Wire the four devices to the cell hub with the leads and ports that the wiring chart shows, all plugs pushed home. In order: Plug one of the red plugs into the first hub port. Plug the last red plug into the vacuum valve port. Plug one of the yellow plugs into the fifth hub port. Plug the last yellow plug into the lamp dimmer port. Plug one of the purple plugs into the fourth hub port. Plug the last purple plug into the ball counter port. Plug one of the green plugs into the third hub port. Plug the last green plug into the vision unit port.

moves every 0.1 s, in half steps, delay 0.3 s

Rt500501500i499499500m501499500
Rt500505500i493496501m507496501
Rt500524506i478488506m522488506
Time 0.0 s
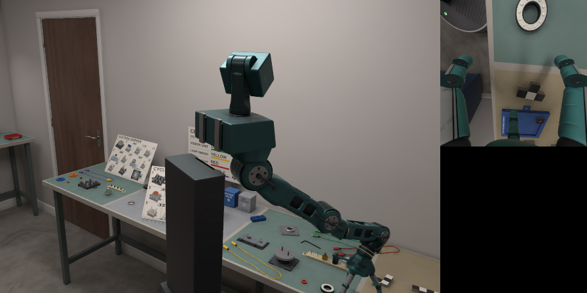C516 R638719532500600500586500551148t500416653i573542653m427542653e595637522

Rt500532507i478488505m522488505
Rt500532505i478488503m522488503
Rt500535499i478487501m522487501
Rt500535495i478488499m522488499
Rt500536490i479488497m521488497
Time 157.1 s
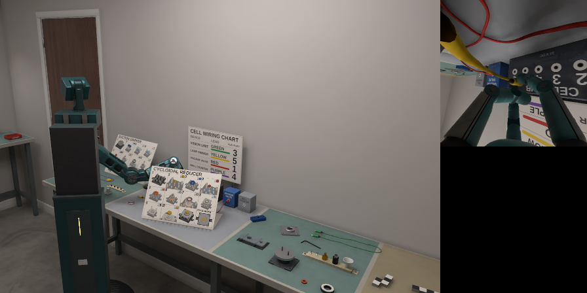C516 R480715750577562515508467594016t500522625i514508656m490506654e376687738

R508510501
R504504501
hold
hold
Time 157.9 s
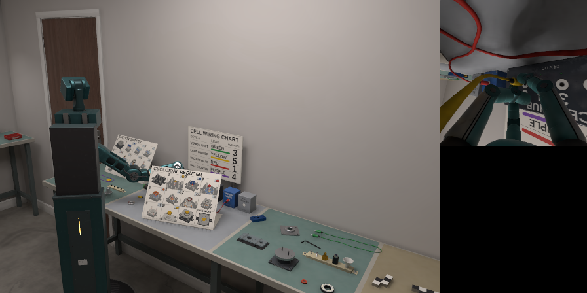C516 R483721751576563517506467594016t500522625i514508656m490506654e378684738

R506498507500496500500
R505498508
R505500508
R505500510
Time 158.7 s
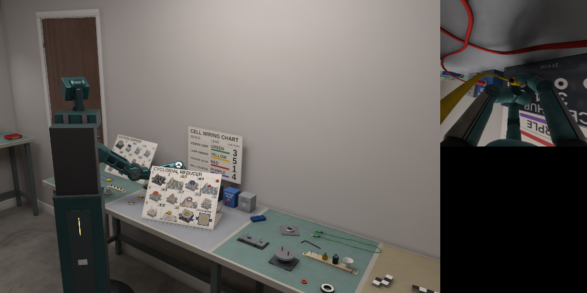C516 R485721753575564519504468595016t500522625i514508656m490506653e380681739

hold
Ri506503500m492505500
Ri509505500m491505499
Ri511506500
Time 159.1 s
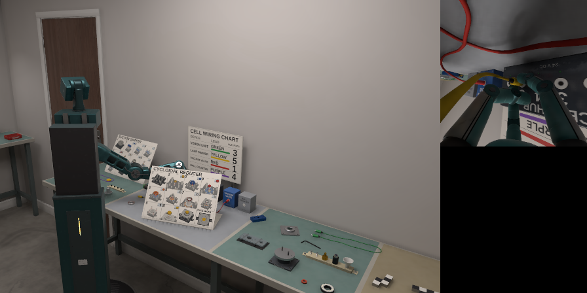C516 R485721753575564518504468595016t500522625i514508656m490506653e380681739

Ri507504500m493504500
Ri501500499m499501501
Ri497498498
Ri497498497m502499500
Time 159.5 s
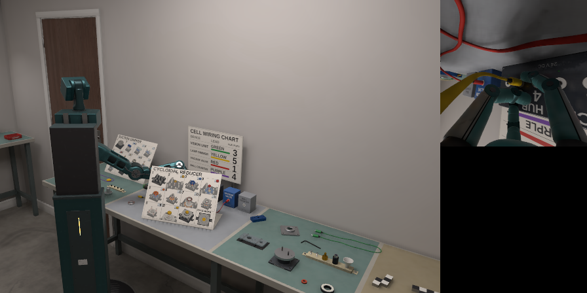C516 R486721754575564519504468595030t500522625i523513656m482510652e380681740

hold
hold
hold
hold
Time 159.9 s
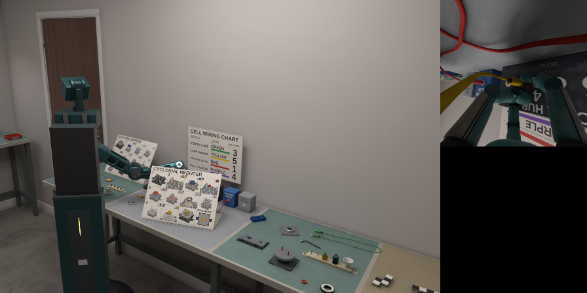C516 R485721754575564519504468595027t500522625i520511653m482510653e380681740

hold
hold
hold
hold
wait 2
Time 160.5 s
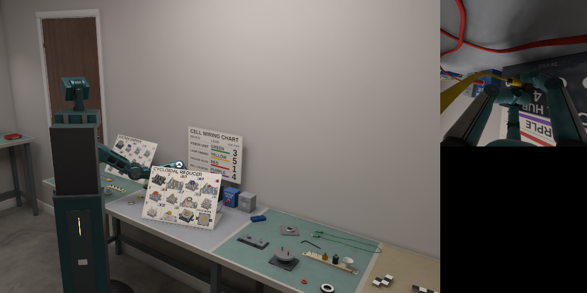C516 R485721754575564519504468595027t500522625i520511653m483510653e380681740

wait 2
R496502494503504499500
R492504488506508496500
R487506484508510495500
R486506482511512494500
R486506482511512494500
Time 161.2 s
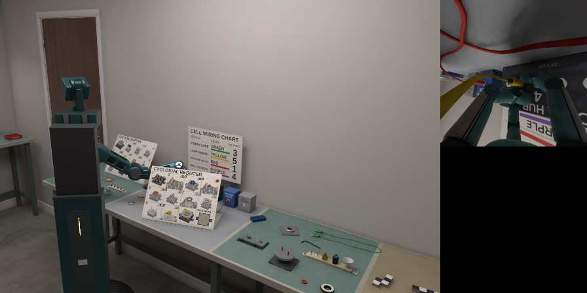C516 R485722753576562518506466594027t500522625i520511653m483510653e379683739

R489506485508510495500
hold
R499500497
hold
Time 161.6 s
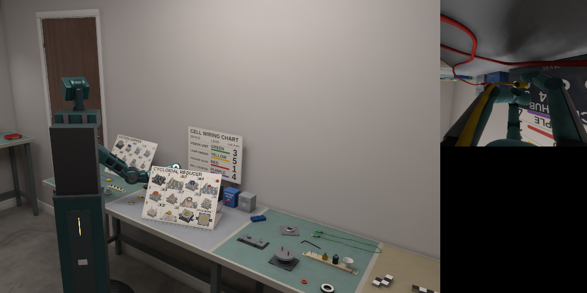C516 R482723749580557516512458590027t500522625i520511653m483510653e375688737

hold
Ri491495500m509495500
Ri490494500
Ri490494500
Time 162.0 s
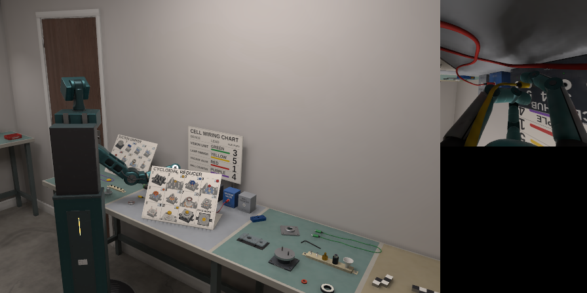C516 R482723749580557516512458590027t500522625i520511653m483510653e375688737

hold
hold
Ri496498499m502499499
Ri495497497m503498498
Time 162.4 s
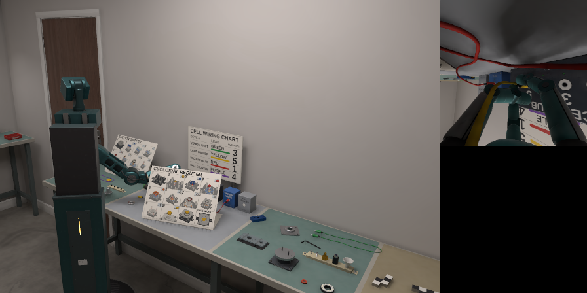C516 R482723749580557516512458590014t500522625i511506653m490506653e375688737

Ri494497496m504498497
Ri493496495
Ri493496495m505497496
R498500499
hold
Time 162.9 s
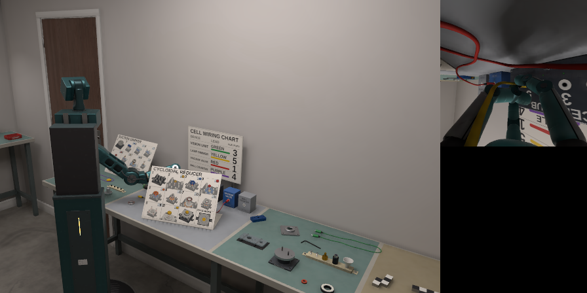C516 R482723749580557516512458590013t500522625i509505653m490506653e375688737

R500500500
R504500506
R508498512
R511496515
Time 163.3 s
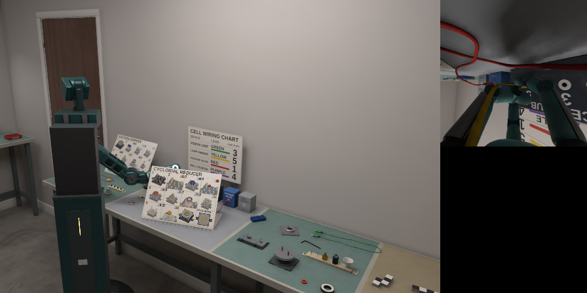C516 R482723749580557516512458590012t500522625i509505652m490506652e375688737

R512496518i500500502m501500502
R514496520i501500503m502499502
R512496524i500500503m504498502
R509496521t500500499i500500502
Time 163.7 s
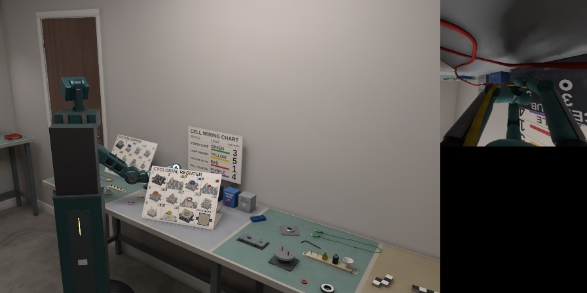C516 R483723750580558515513459590012t500522625i508505651m491505651e377686738

R510496523i499500501m505497500
R509498521i498499499m505497497
hold
Rt500500501i499499497m497502498
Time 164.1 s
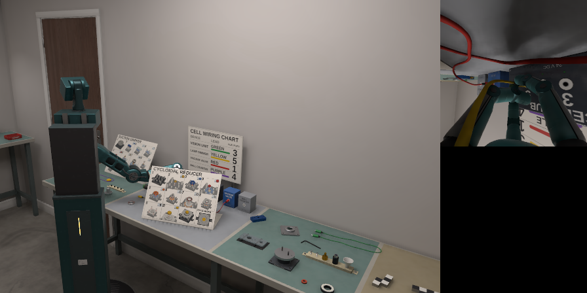C516 R484722751580558515513459590013t500522624i510506654m491505655e378684739

Ri500500497m495503499
Ri500500497m494503499
R509498516i499499497m497502499
R509498516i498499499m498501500
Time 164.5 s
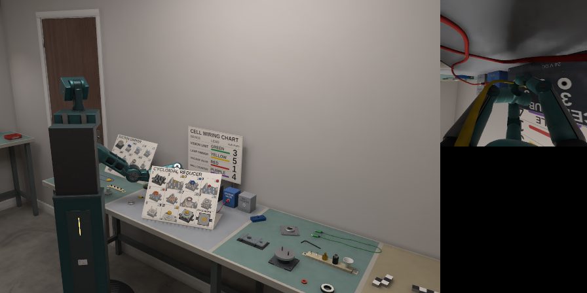C516 R484722751580558515513459590013t500522624i510506653m490506653e378684739

R509498514i497498501m500500502
hold
R508498514
R507500509
